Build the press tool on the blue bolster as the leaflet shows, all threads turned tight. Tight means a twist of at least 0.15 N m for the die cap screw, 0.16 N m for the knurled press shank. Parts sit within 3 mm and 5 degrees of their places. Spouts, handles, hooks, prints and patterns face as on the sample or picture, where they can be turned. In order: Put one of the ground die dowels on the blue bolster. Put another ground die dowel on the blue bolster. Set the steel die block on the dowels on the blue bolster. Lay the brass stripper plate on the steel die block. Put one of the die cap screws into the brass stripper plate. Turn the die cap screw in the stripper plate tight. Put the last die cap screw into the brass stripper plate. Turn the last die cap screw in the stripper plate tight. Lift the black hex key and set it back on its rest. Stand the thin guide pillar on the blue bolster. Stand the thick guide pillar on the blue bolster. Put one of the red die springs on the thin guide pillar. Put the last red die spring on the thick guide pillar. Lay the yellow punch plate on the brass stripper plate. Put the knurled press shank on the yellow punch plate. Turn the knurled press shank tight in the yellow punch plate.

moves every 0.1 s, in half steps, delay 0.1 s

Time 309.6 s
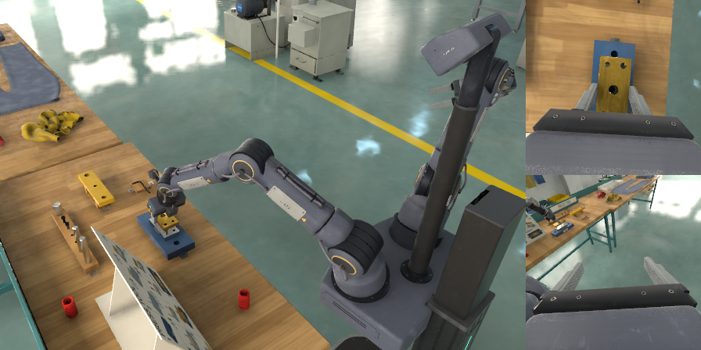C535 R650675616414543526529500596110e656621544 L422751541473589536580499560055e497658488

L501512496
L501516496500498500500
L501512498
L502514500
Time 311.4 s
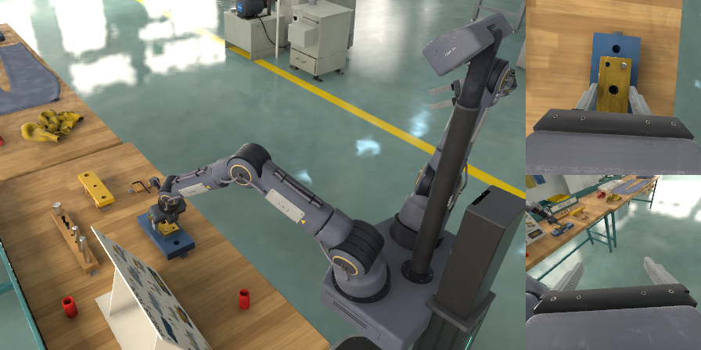C535 R650676616414543526529500596110e656621544 L421758541473589536579500561055e495662489

hold
hold
hold
hold
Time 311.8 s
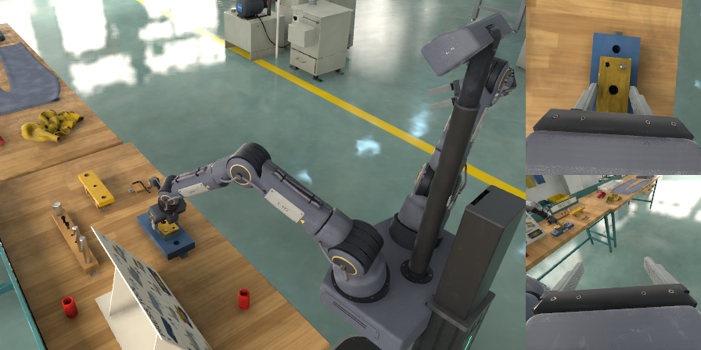C535 R650675616414543526529500596110e656621544 L421758541473589536579500561058e495662489

hold
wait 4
L501500496
hold
hold
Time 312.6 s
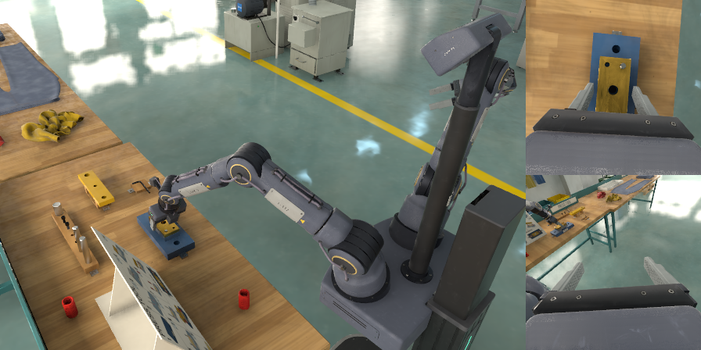C535 R650676616414543526529500596110e656621544 L421758541473589536579500561069e495662489

hold
L501476498498502500500
L501452498496506501500
L508434492491516506500e519462487
L520432481486524510500
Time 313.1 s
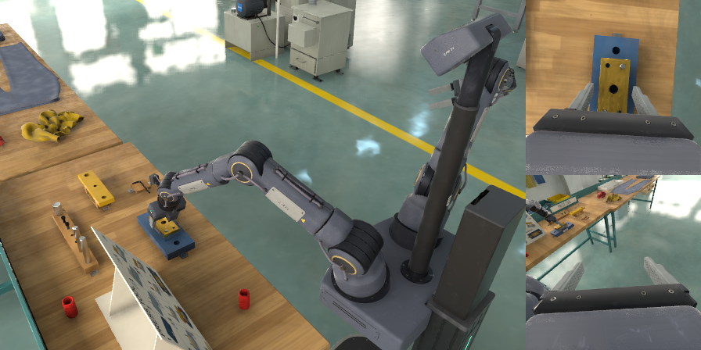C535 R650675616414543526529500596110e656621544 L421754541473590535581501559069e497659489

L538438464484528512500
L554448450482530513500
L561458440481530513500
L563460439480532511500
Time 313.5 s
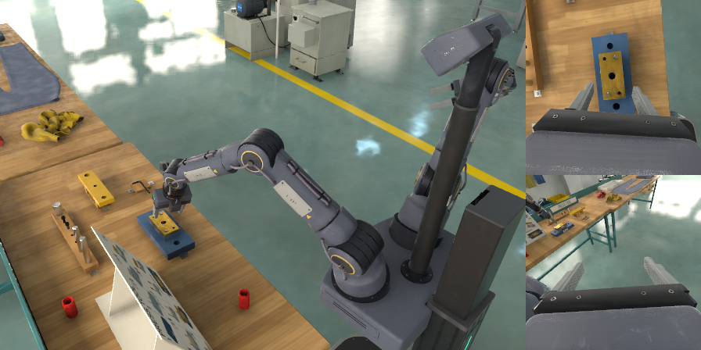C535 R650675616414543526529500596110e656621544 L429741534472591531590514542069e504647483

L565460439482532511500
L565466439482530511500
L565470439482530513500
L567476436482530513500
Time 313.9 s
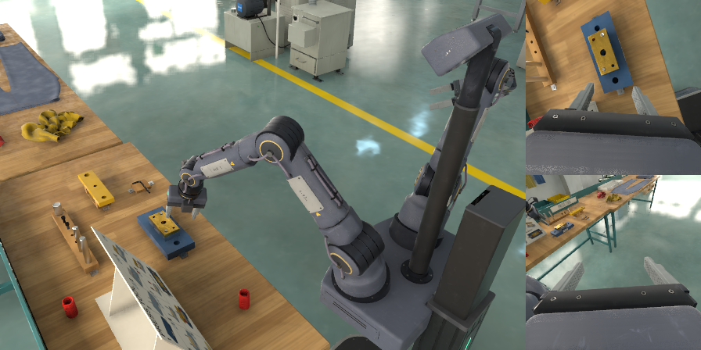C535 R650675616414543526529500596110e656621544 L442733521470592525595526518069e515634474

L567480436481530513500
L567486436480530511500
L569490436480530511500
L569494436482530511500
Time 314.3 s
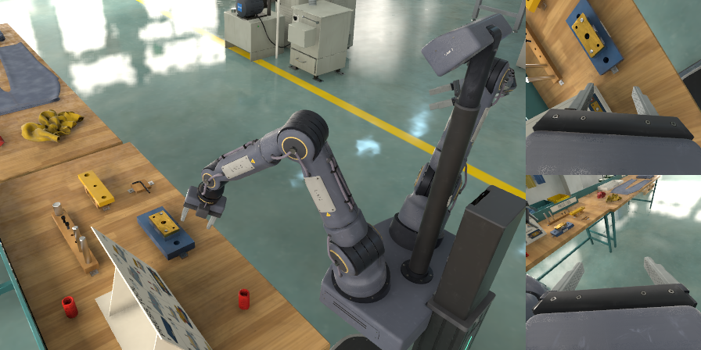C535 R650676616414543526529500596110e656621544 L456729508466592520593536493069e526625463

L566498441484528510500
L558500444486526510500
L543498458489518507500
L530498470491512504500
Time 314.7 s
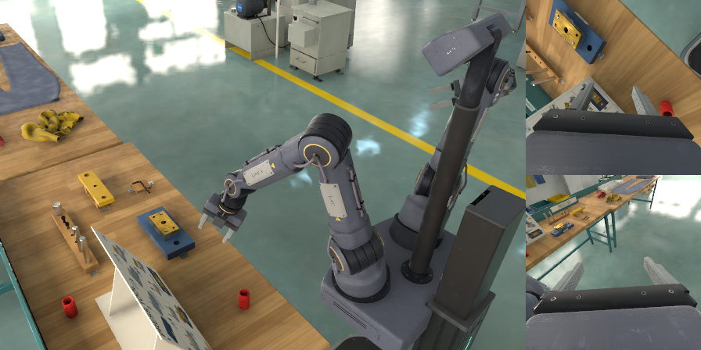C535 R650676616414543526529500596110e656621544 L468728497463591517587541472069e536621451

L520500481493508504500
L513500486497506503500
hold
hold
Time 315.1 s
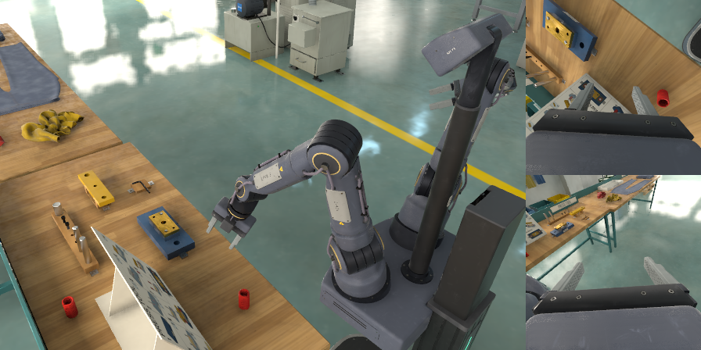C535 R650676616414543526529500596110e656621544 L474728491460591515582542461069e539621445

L500500498
hold
hold
B501499503
B504496510
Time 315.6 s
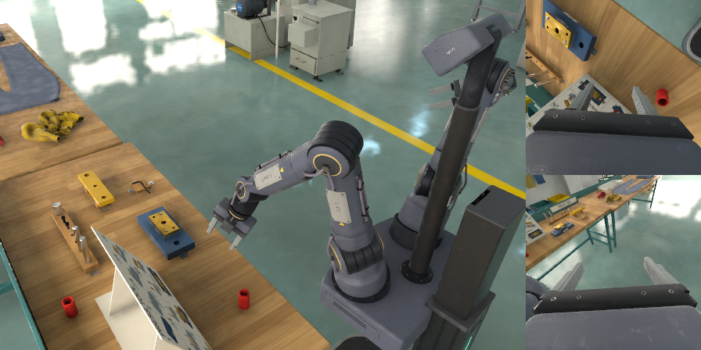C535 R650675616414543526529500596110e656621544 L474728491460591515582542461069e539621444

B508492517
B513488525
B516486531
B520483538
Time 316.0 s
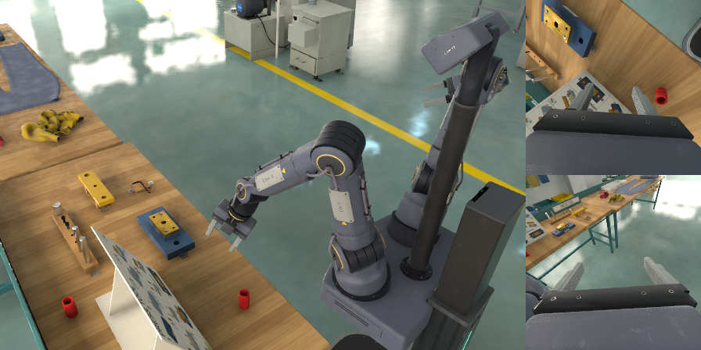C535 R644675621413543522524500597110e653621550 L474728489460591513584542465069e541621445

B523480543
B527477550
B529476556
B533473563
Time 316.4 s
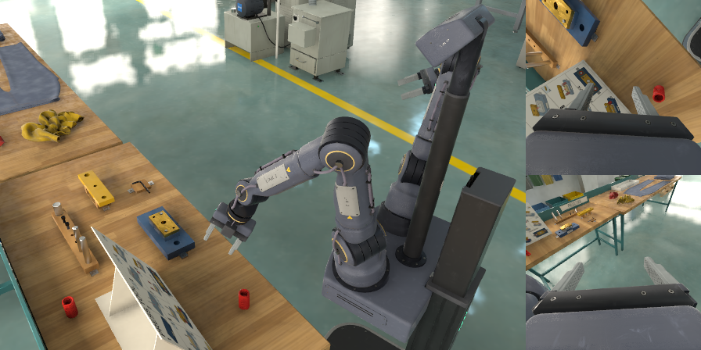C535 R625675637410543511512500599110e643621567 L473728485458591508587542476069e545621449

B535471566
B538469571
B541467576
B542466579
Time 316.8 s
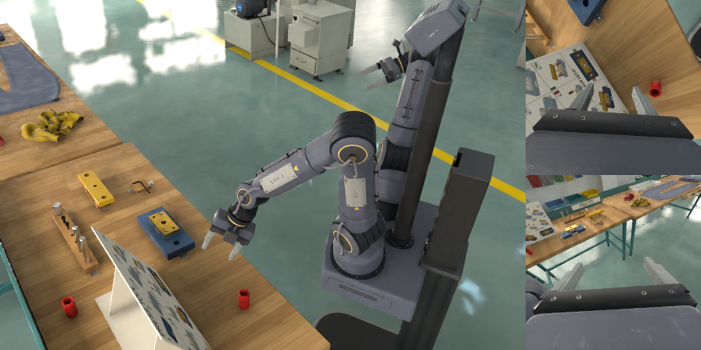C535 R593675656410543493493500600110e624621591 L473728477458591500590542493069e550621456

B543465581
B544465583
B546464586
B548463588
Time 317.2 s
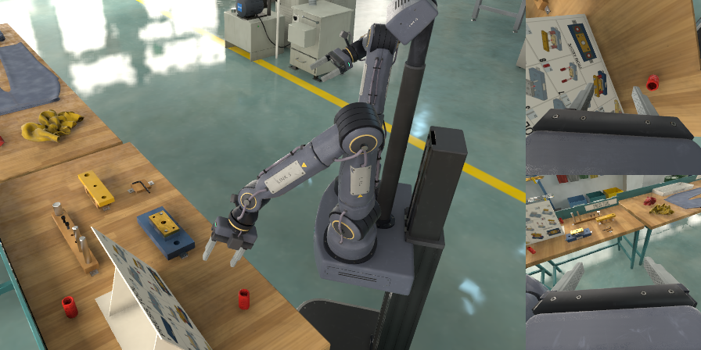C535 R549676670414543472469500595110e595621614 L475728468459591490589542514069e555621466

B547463586
B547462587
B547462588
B546463587
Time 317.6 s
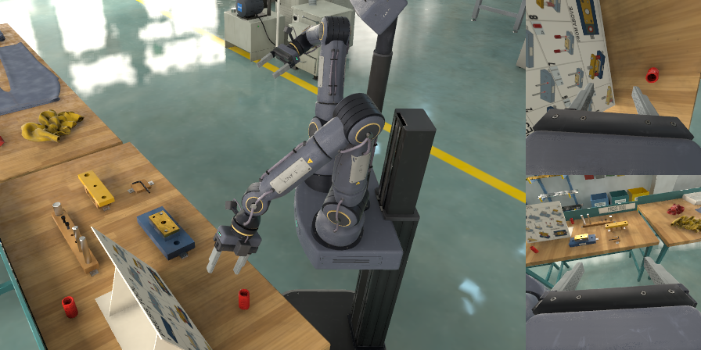C535 R506676674422543454449500586110e558621631 L478728460462591481584542534069e557621478

B544465583
B544466581
B542467578
B539468574
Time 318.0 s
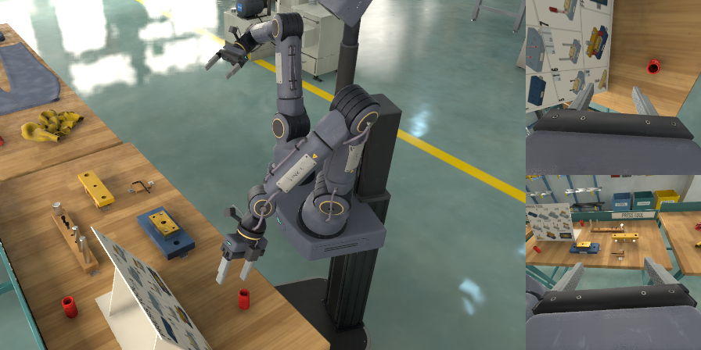C535 R452676665438543434427500568110e519621638 L485728452469591471571542556069e556621489

B538469571
B535471565
B533473562
B528476555
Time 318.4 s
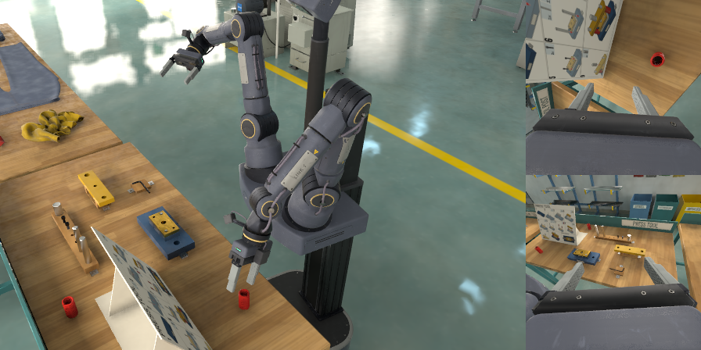C535 R415675648453543423415500552110e486621636 L491728447475591466558542569069e553621498

B525478549
B522481543
B519484537
B516486530
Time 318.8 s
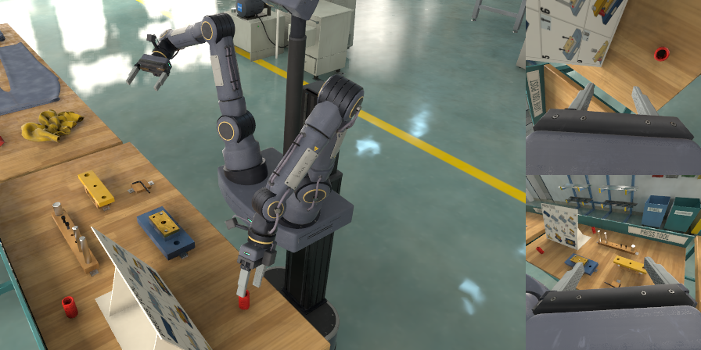C535 R391676632465543417408500539110e464621630 L496728444481591462547542577069e550621504

B512489523
B508493515
B504496509
hold
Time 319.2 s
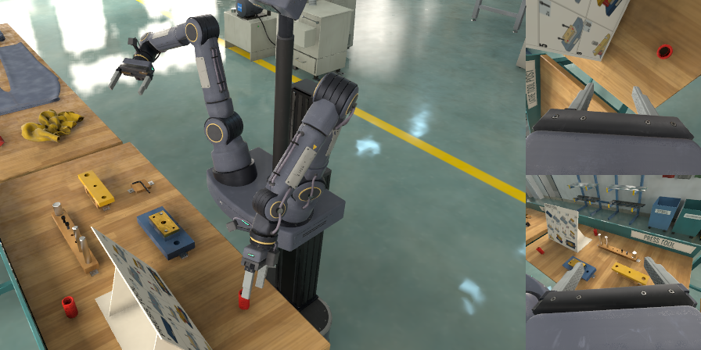C535 R380676623471543415405500532110e453621626 L499728443484591461542542580069e548621507

hold
hold
hold
hold
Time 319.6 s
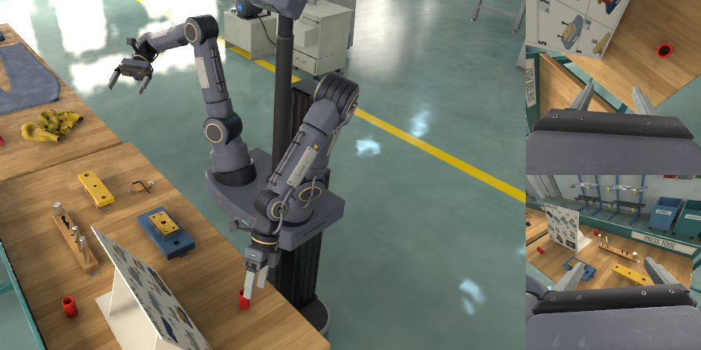C535 R380675623471543414405500532110e452621626 L499728443484591461541542581069e548621507

R497512486505494503460
R491526471510486506460
R483540455516480508460
R478552446521474509500
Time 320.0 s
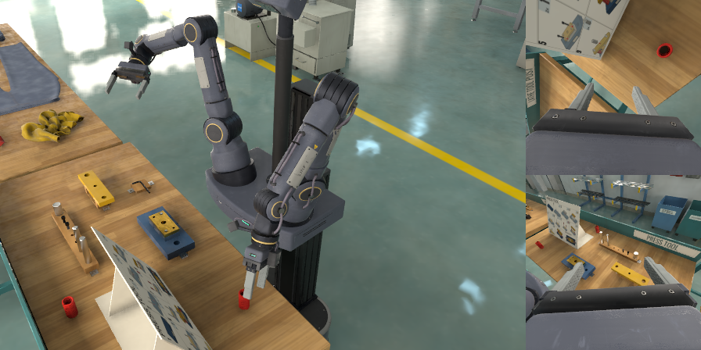C535 R379679619476546415403496525110e451621627 L499728443484591461541542581069e548621507

R475558438523472511500
R474558436524472513460
R475558438524470513460
R475556440524470513460
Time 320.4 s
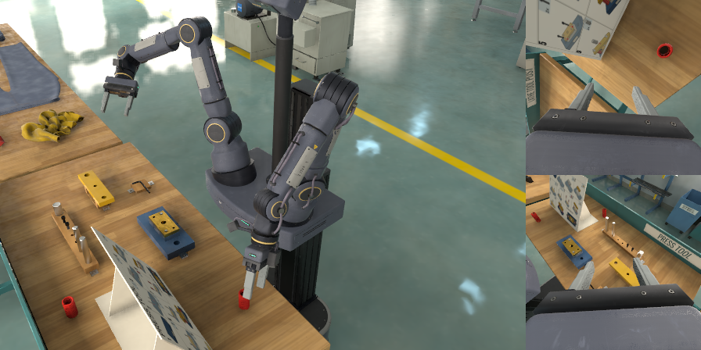C535 R373691606489559420401486504070e447623628 L499728443484591461541542581069e548621507

R473558439524472513462
R475558438524472513500
R475558440524472513500
R473556441524472513500
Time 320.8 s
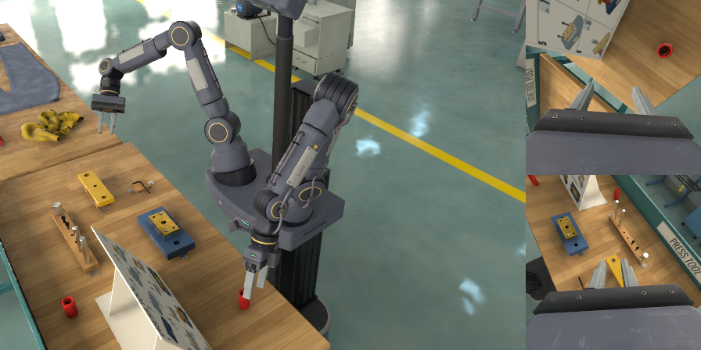C535 R367704593499571430404479479027e438626629 L499728443484591461541542581069e548621507

R473556441524472513500
R473556441524472513500
R473558441524470513500
R474556443524472513500
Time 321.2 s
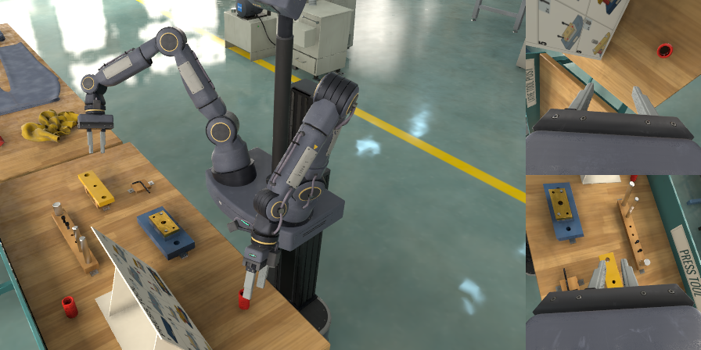C535 R362715581505581442412477459027e427631626 L499728443484591461541542581069e548621507

R474554443524472513500
R472554443524472513500
R472554443523472511500
R472556443523472511500
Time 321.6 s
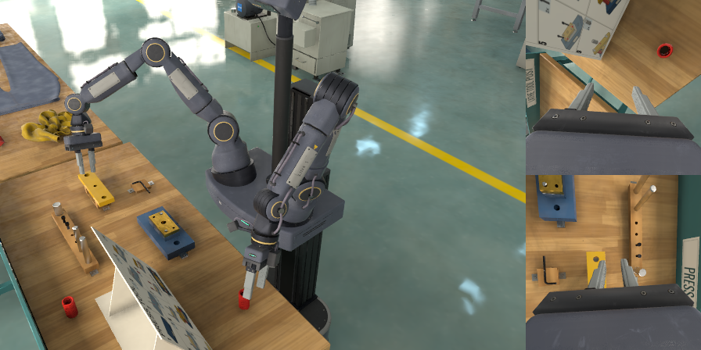C535 R355728568509592461427479435027e415637618 L499728443484591461541542581069e548621507

R471556441524472513500
R469556442524472513500
R470552444522472513500
R470554444522470513500
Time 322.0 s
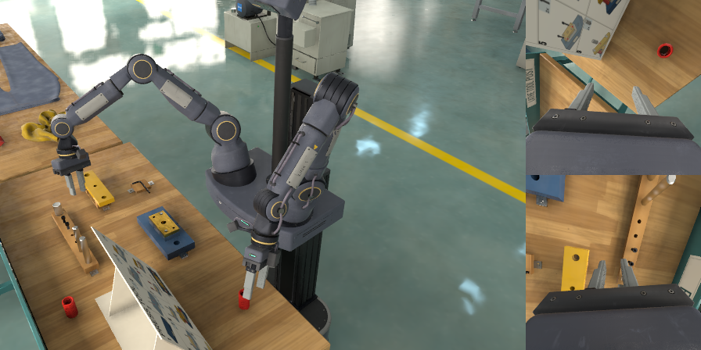C535 R348740555508597479444487418027e405646604 L499728443484591461541542581069e548621507

R471550447522472513500
R474546453521476511500
R480534462516482508500
R486524475510486506500
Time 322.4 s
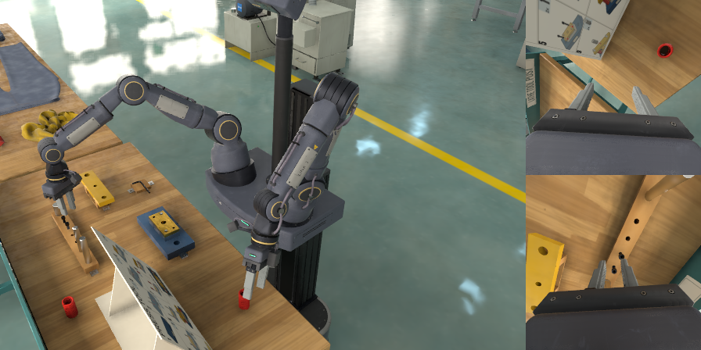C535 R341751544502600496462497408027e399657588 L499728443484591461541542581069e548621507

R492514485505492505500
R496508491503494503500
R499502494
hold
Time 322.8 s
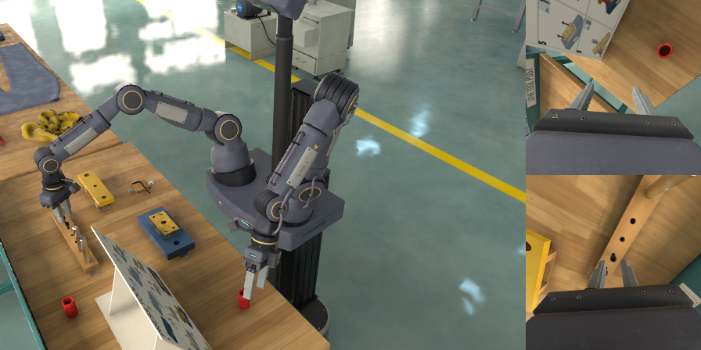C535 R339754541500600500467500405027e398662582 L499728443484591461541542581069e549621507

hold
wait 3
R503498503
hold
hold
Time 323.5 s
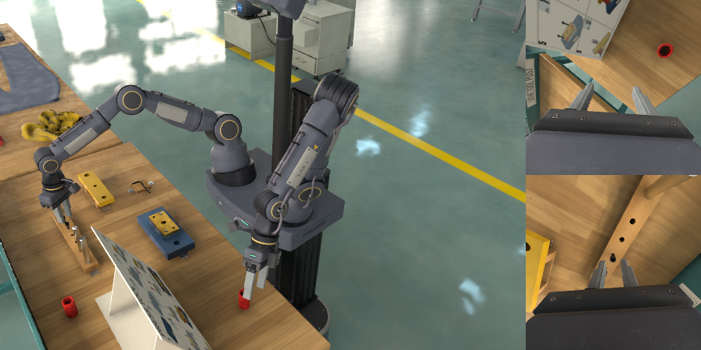C535 R340754541500600499467500406027e398662582 L499728443484591461541542581069e548621507

hold
R500510502502500500500
R502524501e492518500
R502528501
R502522501
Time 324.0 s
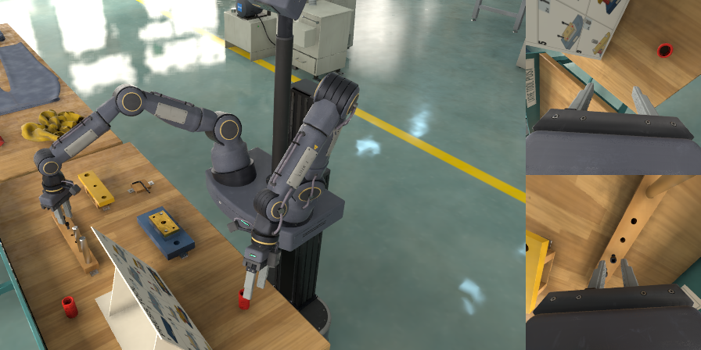C535 R340756541500600500467500406027e397664582 L499728443484591461541542581069e548621507

R502514501
R502510501
R500504502
hold
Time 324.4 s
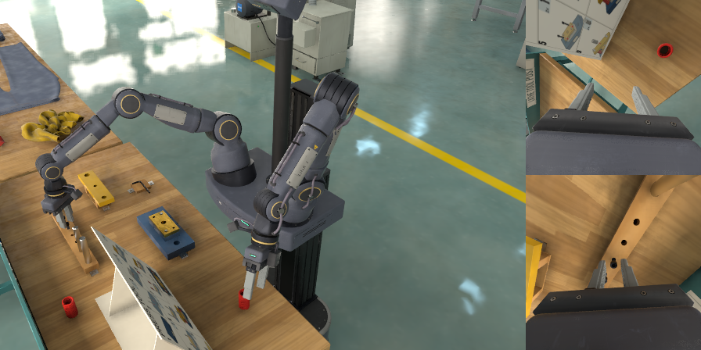C535 R340760541500600500467501406027e396666582 L499728443484591461541542581069e548621507

hold
R502498500500500500473
hold
hold
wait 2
